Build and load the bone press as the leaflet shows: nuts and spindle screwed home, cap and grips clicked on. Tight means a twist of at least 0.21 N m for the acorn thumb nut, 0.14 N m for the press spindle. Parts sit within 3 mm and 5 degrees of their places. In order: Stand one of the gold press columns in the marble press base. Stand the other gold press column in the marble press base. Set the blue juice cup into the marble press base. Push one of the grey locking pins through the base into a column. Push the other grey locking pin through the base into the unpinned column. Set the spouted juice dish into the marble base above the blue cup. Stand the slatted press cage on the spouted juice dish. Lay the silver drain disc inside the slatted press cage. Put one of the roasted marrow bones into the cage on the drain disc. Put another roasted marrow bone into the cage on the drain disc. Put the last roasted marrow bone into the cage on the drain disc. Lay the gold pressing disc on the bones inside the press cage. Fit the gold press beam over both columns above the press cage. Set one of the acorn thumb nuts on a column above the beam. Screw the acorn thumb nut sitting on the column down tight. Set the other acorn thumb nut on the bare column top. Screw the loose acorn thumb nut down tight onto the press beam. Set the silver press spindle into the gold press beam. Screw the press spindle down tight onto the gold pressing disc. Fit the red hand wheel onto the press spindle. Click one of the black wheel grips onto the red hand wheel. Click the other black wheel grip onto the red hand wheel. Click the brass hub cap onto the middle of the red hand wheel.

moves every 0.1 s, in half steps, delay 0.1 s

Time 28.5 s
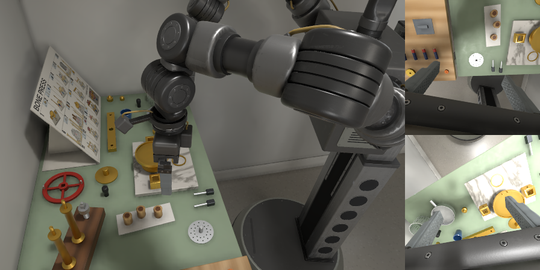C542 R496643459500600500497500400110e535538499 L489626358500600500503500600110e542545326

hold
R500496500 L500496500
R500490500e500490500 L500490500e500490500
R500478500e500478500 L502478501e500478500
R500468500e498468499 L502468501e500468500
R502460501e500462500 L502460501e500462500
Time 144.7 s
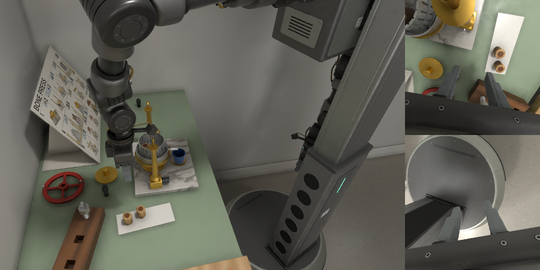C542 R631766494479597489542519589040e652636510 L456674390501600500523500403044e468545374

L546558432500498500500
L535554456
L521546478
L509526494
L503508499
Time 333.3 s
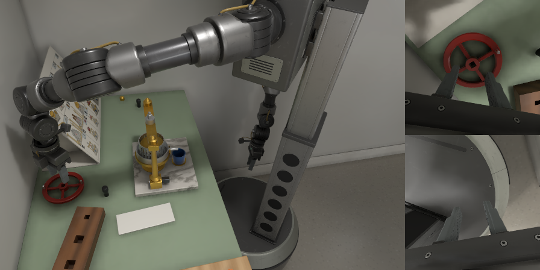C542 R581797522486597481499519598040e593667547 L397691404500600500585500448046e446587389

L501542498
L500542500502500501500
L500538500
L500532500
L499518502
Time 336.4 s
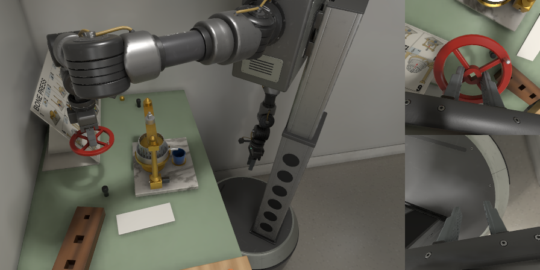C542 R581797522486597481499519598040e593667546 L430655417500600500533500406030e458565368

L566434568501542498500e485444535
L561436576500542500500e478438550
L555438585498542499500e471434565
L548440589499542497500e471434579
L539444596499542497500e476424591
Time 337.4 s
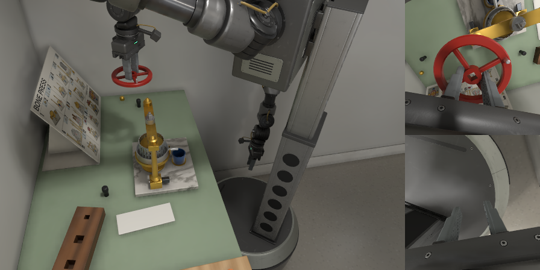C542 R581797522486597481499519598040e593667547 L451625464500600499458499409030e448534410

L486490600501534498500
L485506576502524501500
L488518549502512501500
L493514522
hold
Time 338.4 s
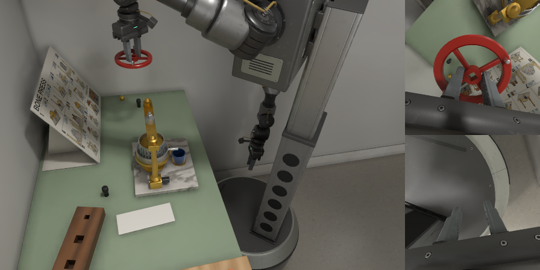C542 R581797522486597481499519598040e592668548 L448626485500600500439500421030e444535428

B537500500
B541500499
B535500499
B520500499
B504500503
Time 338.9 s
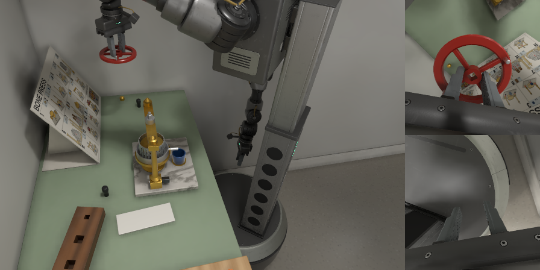C542 R564797531487597480499520598040e576667556 L430627494501600499439500421030e429535436

B496500513
B493500525
B491500536
L493502500501500498500 B489499546
L498500496 B487499556
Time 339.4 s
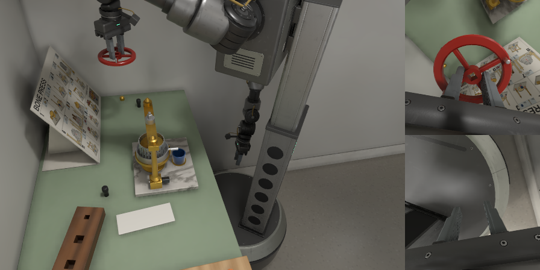C542 R563797529488597480492520598040e573667555 L434626482500600500445500416030e438535421

B485499563
B483499568
R500500500 B482499574
B481498578
L500498500 B481498580
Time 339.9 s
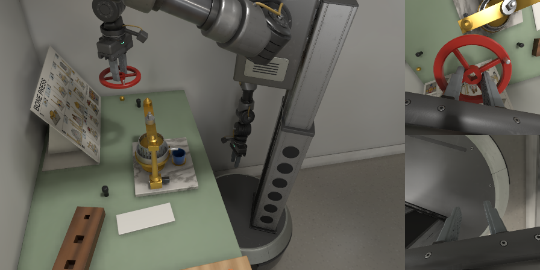C542 R560797525493597477467519592040e562667552 L446626446500600500468500405030e467535387

B481498579
B481498576
B481499572
B483499567
B485499561
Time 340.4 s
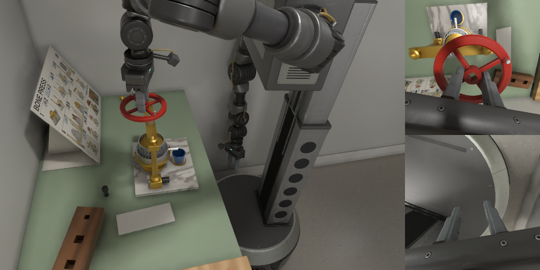C542 R558797519500597476442519579040e552667545 L472626411500600501496501400030e507535361

B487499555
B489499545
B492499534
L498498503 B495499523
B497499511
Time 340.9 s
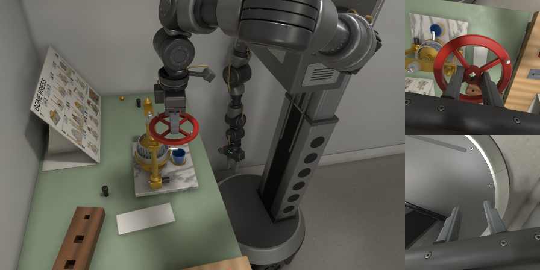C542 R557797515504597477430519569040e548667541 L490626394500600501513501401030e530535352

L495500504 B499500498
B500500482
B500500465
R502500501 L498498503 B500500449
B500500439
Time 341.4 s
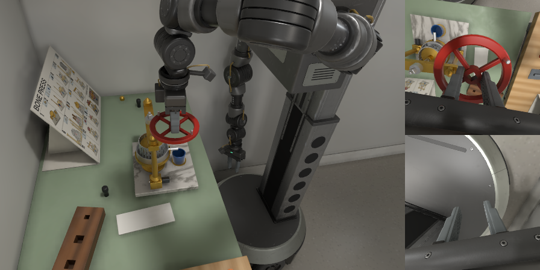C542 R560797517503597477434519572040e553667544 L486626400500600501508501400030e521535357

R501500503 L500498504498502499500 B500500433
B500500435
L500498500500500500500 B500500440
B500500451
B500500467
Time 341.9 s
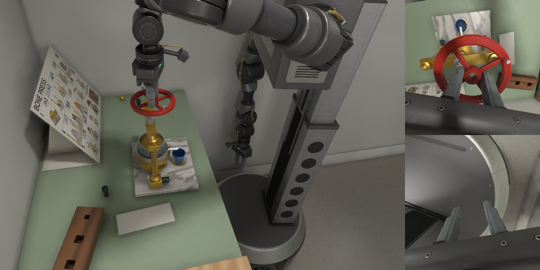C542 R569797523497597476452519586040e569667551 L470626427501600500484500401030e494535377

B500500484
L503498495
hold
hold
hold
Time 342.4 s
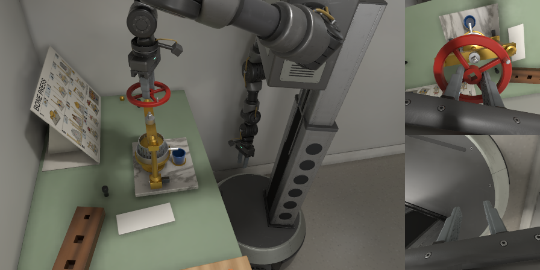C542 R571797524496597477456519588040e571667552 L468626432501600500480500402030e491535379

hold
L500524500
L499548497500498500500
L498558496
L497550498
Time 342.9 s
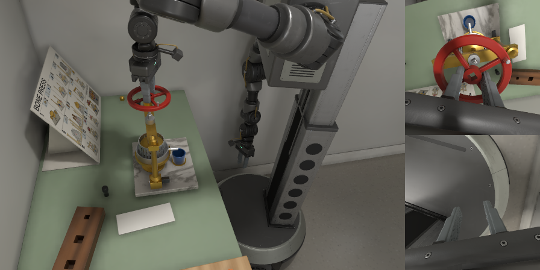C542 R571797524496597477456519588040e571667552 L468631432501600500480500402030e490538379

L498530499
hold
L502498501
hold
hold
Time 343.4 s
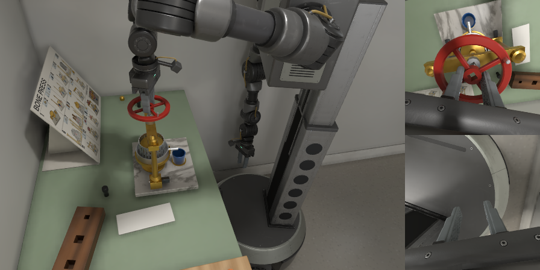C542 R571797524496597477456519588040e571667552 L468638431501600500481500402030e488543379

L500504500502498501500
L500508500
L503508499
L503510499
L503510499
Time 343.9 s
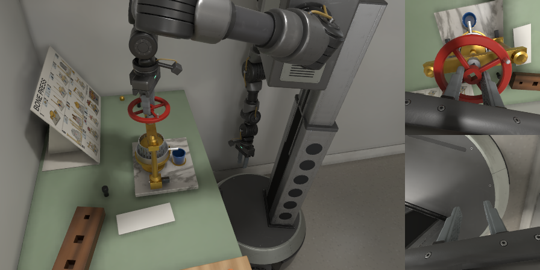C542 R571797524496597477456519588040e571667552 L468639431500600501481501402030e488545379

L501510498500498500500
L500508500
L500510500
L500510500
L500510500
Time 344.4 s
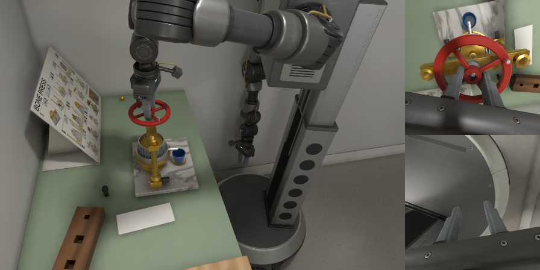C542 R571797524496597477456519588040e571667552 L468643431500600501482501402030e487547379

L502510501
L502510501
L502510501
hold
hold
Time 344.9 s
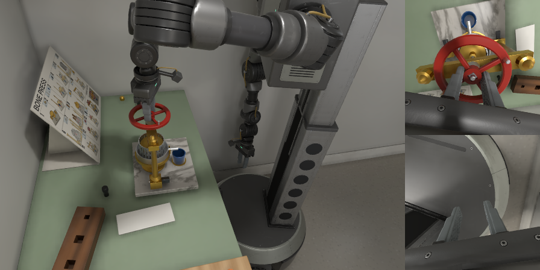C542 R571797524496597477456519588040e571667552 L468646431500600501482501402030e486549379

hold
L502500501500500500512
hold
hold
hold
hold
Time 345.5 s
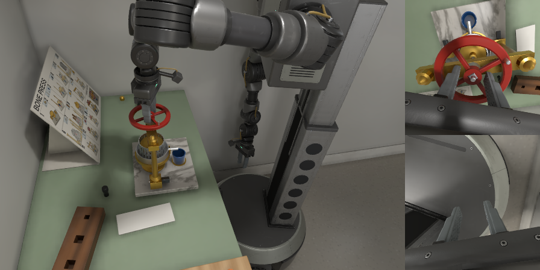C542 R571797524496597477456519588040e571667552 L468646431500600501482501402042e486549379

hold
L499476497
L496452495e514462492
L484436485e521452490
L468436468
L446458447498498499500
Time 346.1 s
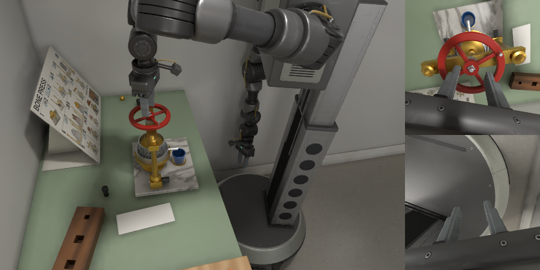C542 R571797524496597476456519588040e571667552 L466638430500600501482501402042e489543378

L427488432498496499500
L422522429500496500500
L427548432
L438570442499498502500
L445584449499496502500
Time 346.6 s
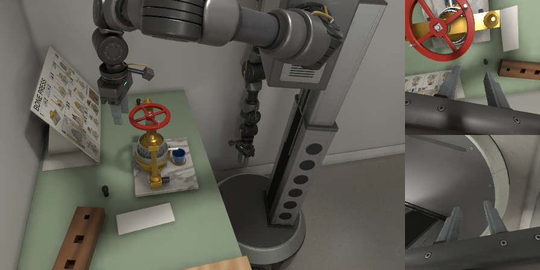C542 R571797524496597477456519588040e571667552 L449637413501600501484501401042e490545373

L452594456499496502500
L458600462499496502500e480578509
Re500500500 L467606470
L474610477499498502500
L480610483499498502500e485588519
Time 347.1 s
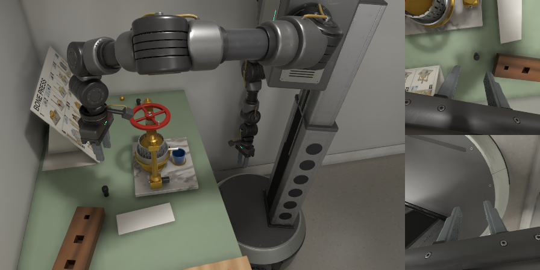C542 R571797524496597477456519588040e570667552 L436664401501600500488501401042e484567377

Re500500500 L486604489501496503500e492590516
L493586493
L497560498
L499532502
L501510503
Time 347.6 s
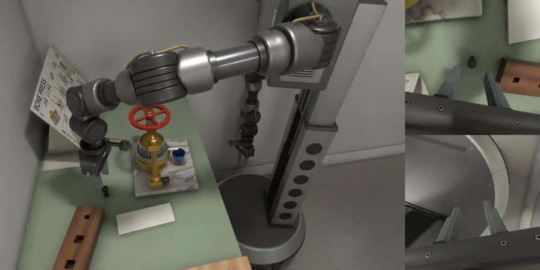C542 R571797524496597477456519588040e570667552 L433686398500600501490501401042e483583381

hold
hold
hold
hold
hold
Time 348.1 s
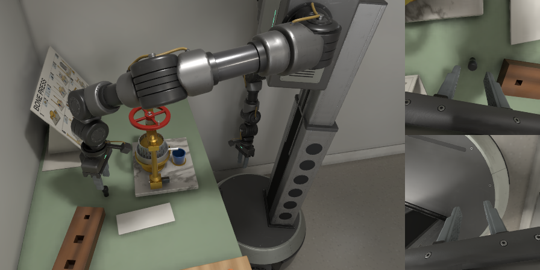C542 R571797524496597477456519588040e570667552 L433687398500600501490501401042e483583381

L499500502
hold
hold
hold
L500516500498500499500
L501532498
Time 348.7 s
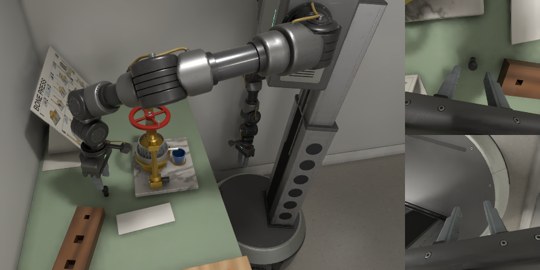C542 R571797524496597477456519588040e570667552 L433687399500600501490501401042e483583381

L502542501
L501542498
L501538498
L500530500
L501518503
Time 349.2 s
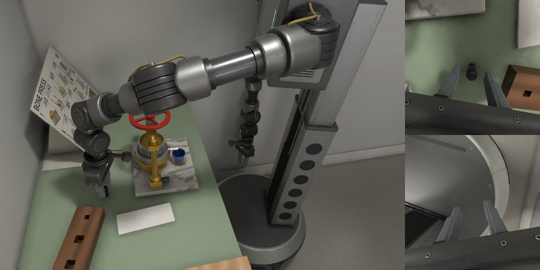C542 R571797524496597477456519588040e570667552 L433698398500600500490500401042e482592386

hold
hold
L501498498500500500460
L501498498500500500460
L500500500500500500460
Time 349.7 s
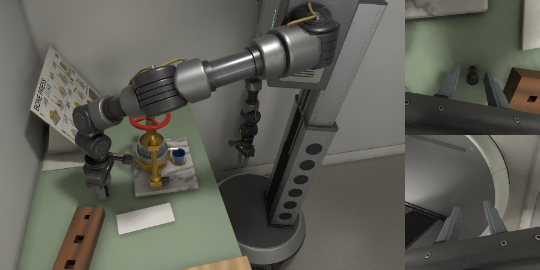C542 R571797524496597477456519588040e570667552 L433699398500600500490500401042e482593386

L499500502500500500464
hold
hold
hold
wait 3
L500476500
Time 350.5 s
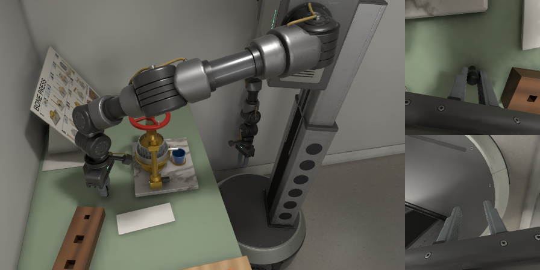C542 R571797524496597477456519588040e570667552 L433699399500600500490500401019e482593387

L502448501
L506418502
L511404505
L516392508
L524392511
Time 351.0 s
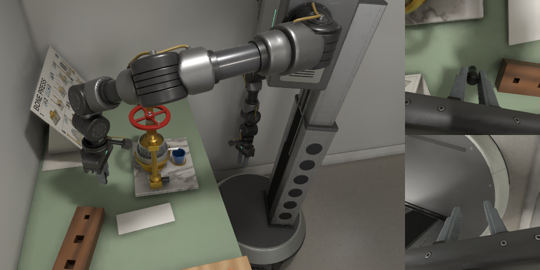C542 R571797524496597477456519588040e571667552 L435678400500600500490500401019e484577377

L531392515501498498500
L537394516e520426468
L542398520e522428473
L549400524
L557406526
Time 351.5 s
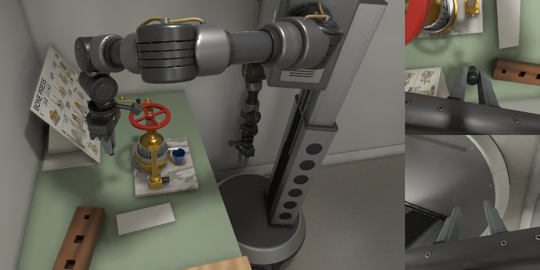C542 R571797524496597477456519588040e571667552 L445650404499600500490500400019e490558368

L563412531e526430486
L573424534499498497500e526432488
L582434538e525432497
L589456542e522444499
L589480542e512466503
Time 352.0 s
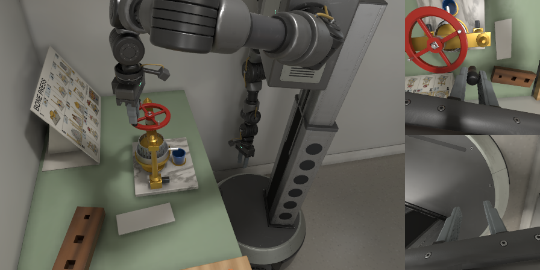C542 R571797524496597477456519588040e571668552 L463632413499600500491500400019e495544366

L571504533
L549518524
L525516513
hold
hold
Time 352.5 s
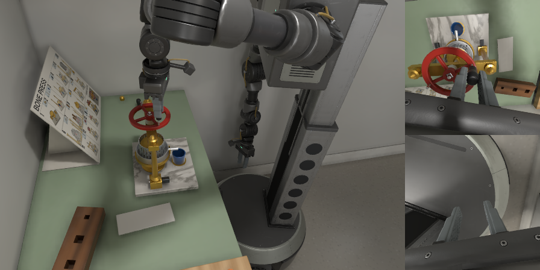C542 R571797524496597477456519588040e570667552 L476633419500600500491500400019e496541366

hold
L500502500
L497506501
L497510501
L497512501
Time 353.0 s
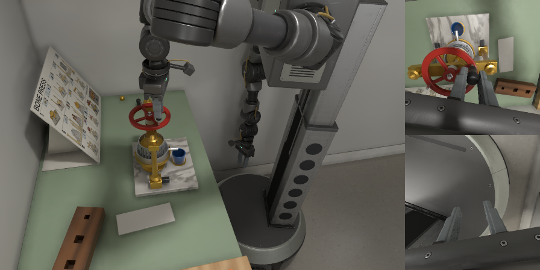C542 R571797524496597477456519588040e570667552 L476634419500600500491500400019e496542367

L500512500
L500512500
L500512500
L500510500
hold
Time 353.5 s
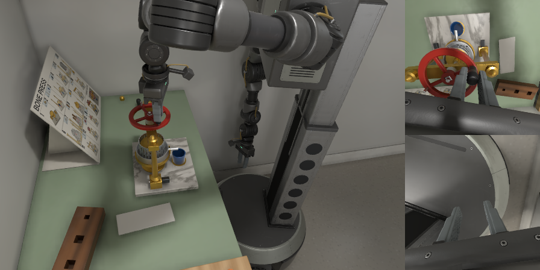C542 R571797524496597477456519588040e570667552 L476638419500600500491500400019e494544367

hold
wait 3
L500504500
L500508500
L500510500
L500510500
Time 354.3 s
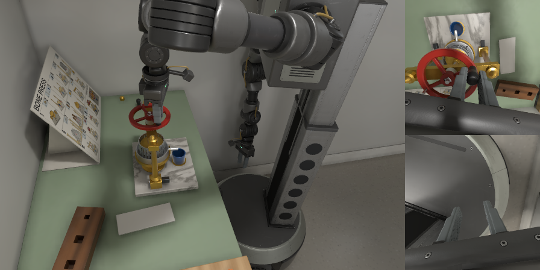C542 R571797524496597477456519588040e570667552 L476639419500600500491500400019e494545367

L500512500
L499514502
L498516503
L498520503500500500500
L498522503
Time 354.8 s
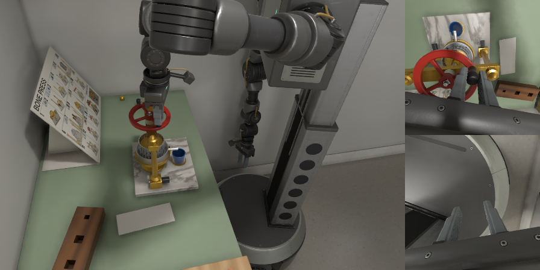C542 R571797524496597477456519588040e571667552 L476640419500600500491500400019e494546367

L497502501
L496500502
hold
hold
hold
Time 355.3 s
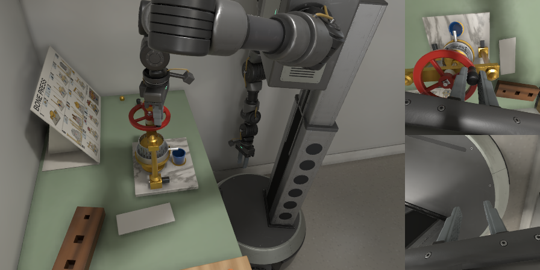C542 R571797524496597477456519588040e570668552 L476640419500600500491500400019e494546366

hold
L497498505
L497494505
L497494505
hold
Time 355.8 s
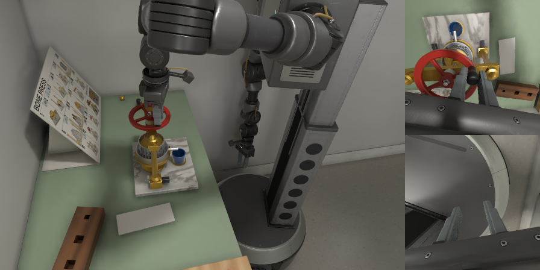C542 R571797524496597477456519588040e570668552 L476639419501600499491499400019e494545367

hold
hold
L500498504502500501513
hold
hold
hold
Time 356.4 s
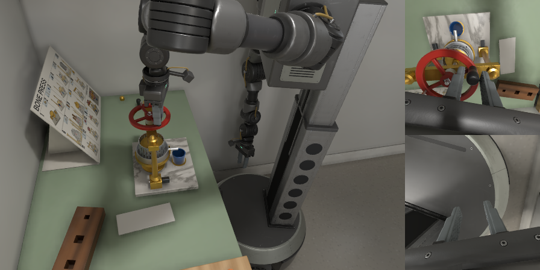C542 R571797524496597477456519588040e570667552 L476639420500600500491500400032e494545367

hold
hold
hold
hold
L501500498
hold
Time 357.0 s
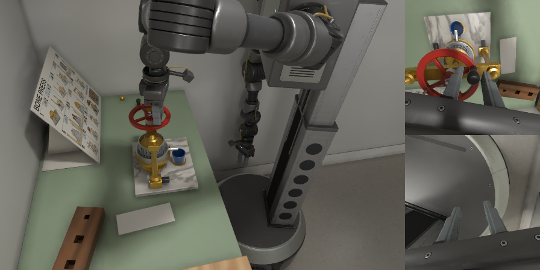C542 R571797524496597477456519588040e570667552 L476639420500600500491500400032e494545367

hold
hold
hold
L500476500
L497454501500502500500
L481442512500514500500
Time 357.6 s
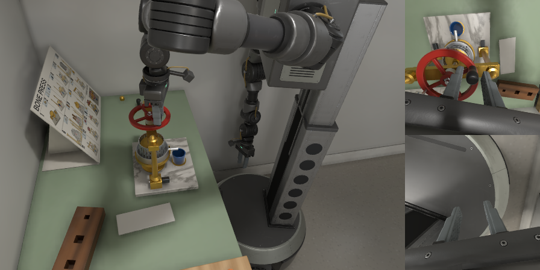C542 R571797524496597477456519588040e570667552 L476637419500600500491500400032e495544366

L459444528500528500510
L432464544498548499500
L415492555498564499500e462488578
L410520559500572500500e457504586
L414540554500572500500e458518585
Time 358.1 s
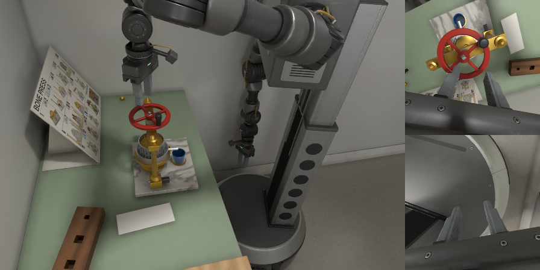C542 R571797524496597476456519588040e571667552 L460627429500600500453500412042e489538382

L421556550502572501500e459532583
L428568547502572501500
L436580542501572503500
L439588540501574503500
L445594534501574503500e472578563
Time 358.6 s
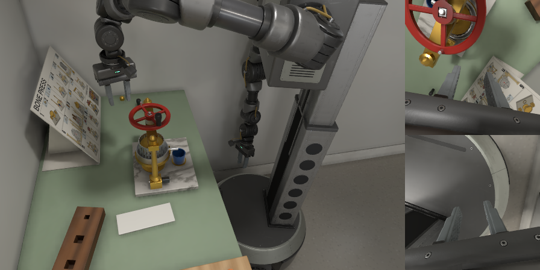C542 R571797524496597477456519588040e571667552 L441644442501600500408501460042e479549404

L453598529501572503500e477592554
L462602523501570503500e484594551
L468606520501572503500e491598549
L476608516500572500500e497596553
Re499500502 L485604509500564500500e504584550
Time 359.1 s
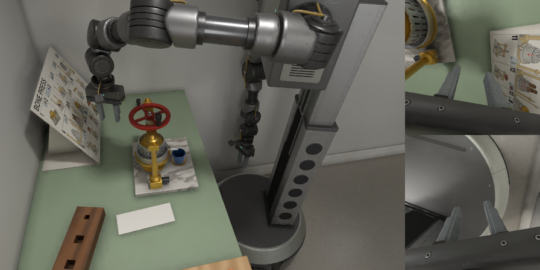C542 R571797524496597477456519588040e570668553 L429670449500600500404500527042e475574420

L490580505501544503500e505562534
Re505498492 L494558501501526503500e507546523
L499532497
hold
L499500502
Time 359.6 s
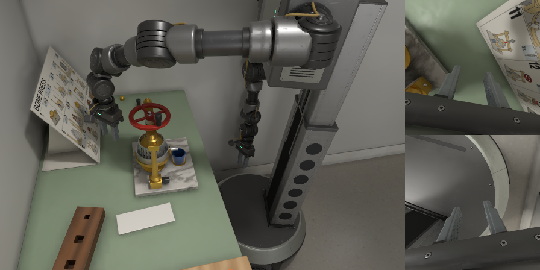C542 R571797524496597477456519588040e571667552 L428686450500600500415500553042e476584425

hold
hold
B498500492
B495500479
L502500504 B492500462
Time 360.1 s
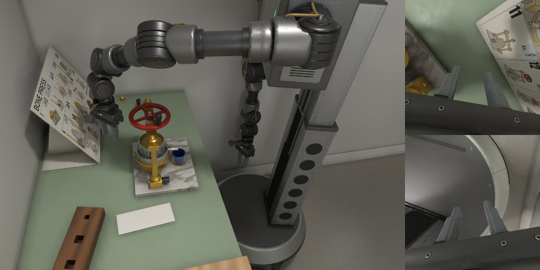C542 R571797524496597477457519588040e571667552 L427687451500600500415500553042e476584426

L503498507 B489500449
R502500501 L501498506500502500500 B487501438
B486501431
B485501428
L500500500 B484501428
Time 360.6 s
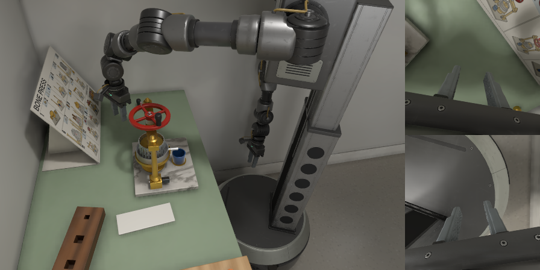C542 R588797526491597478477519595040e597667553 L432687487500600501430500571042e474584455

B485501432
B487501439
L499500497 B489501450
B492500463
L498500496 B495500478
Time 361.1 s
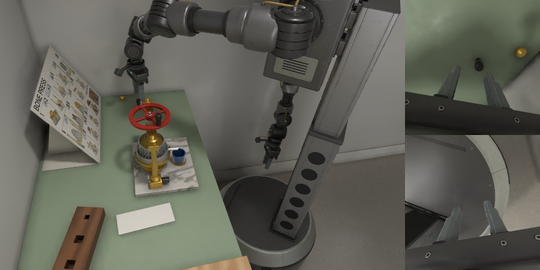C542 R606797525486597481499519598040e619667549 L445686522500600500448500585042e478585479

L498500496
L498500496
hold
hold
hold
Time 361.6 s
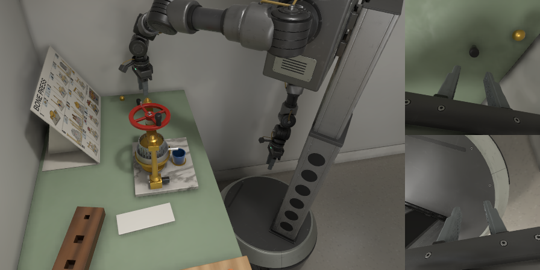C542 R607797524486597481502519598040e620667549 L446686525500600500450500587042e478584480

L489500491500496500500
L477500483500492500500
L474502481500490500500
L477502483499490502500
L486500489
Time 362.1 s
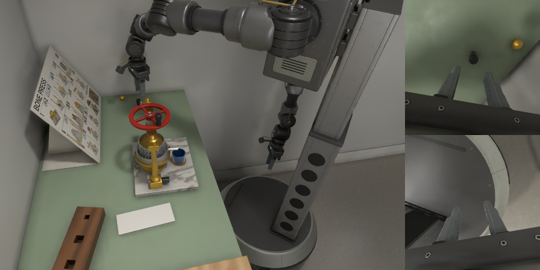C542 R607797524486597481502519598040e620667549 L443687522500600501446500584042e477585479

hold
hold
hold
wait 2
L499500502
hold
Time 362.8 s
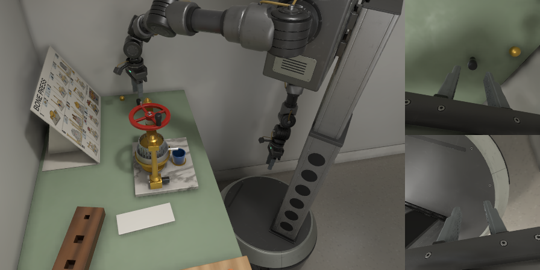C542 R607797524486597481502519598040e620667549 L441687521500600500444500583042e477585479

hold
hold
L500516500
L500534500501500498500
L501544498
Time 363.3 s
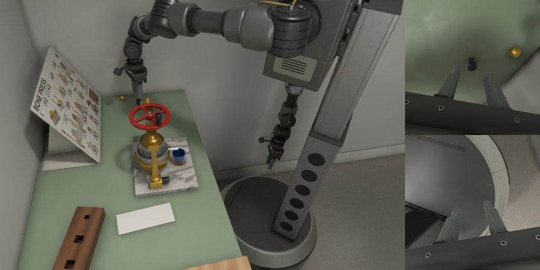C542 R607797524486597481502519598040e620667549 L441690521500600500444500583042e478589480

L500542500500500500500
L500538500
L500532500
L500518500
L500506500
